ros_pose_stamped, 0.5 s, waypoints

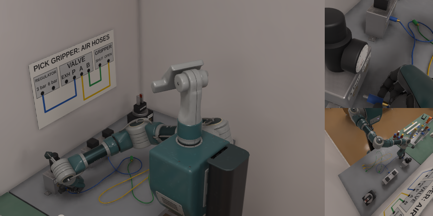R 588 99 28, 39 20 -90, 6 -98 -19, 2, tips 18 35 106, 18 58 108, 6 45 63, -10 43 56, -22 42 51. Base. Camera -621 904 1224, 57 -66 -50, -75 -66 0
pose: {position: {x: 0.5885, y: 0.0995, z: 0.0280}, orientation: {x: -0.974, y: -0.011, z: -0.201, w: 0.100}}
gripper: {position: 0.0018}
thumb: {thumb_x: 0.0184, thumb_y: 0.0348, thumb_z: 0.1056}
index: {index_x: 0.0182, index_y: 0.0583, index_z: 0.1083}
middle: {middle_x: 0.0065, middle_y: 0.0449, middle_z: 0.0627}
ring: {ring_x: -0.0101, ring_y: 0.0431, ring_z: 0.0558}
little: {little_x: -0.0217, little_y: 0.0416, little_z: 0.0505}
base: {forward: 0.0000, left: 0.0000, turn_left: 0.000}

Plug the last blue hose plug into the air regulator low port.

pose: {position: {x: 0.6078, y: 0.0994, z: 0.0289}, orientation: {x: -0.973, y: 0.004, z: -0.207, w: 0.097}}
gripper: {position: 0.0000}
thumb: {thumb_x: 0.0185, thumb_y: 0.0402, thumb_z: 0.1028}
index: {index_x: 0.0191, index_y: 0.0531, index_z: 0.1055}
middle: {middle_x: 0.0065, middle_y: 0.0441, middle_z: 0.0632}
ring: {ring_x: -0.0100, ring_y: 0.0428, ring_z: 0.0558}
little: {little_x: -0.0213, little_y: 0.0416, little_z: 0.0505}
base: {forward: 0.0001, left: 0.0001, turn_left: 0.000}
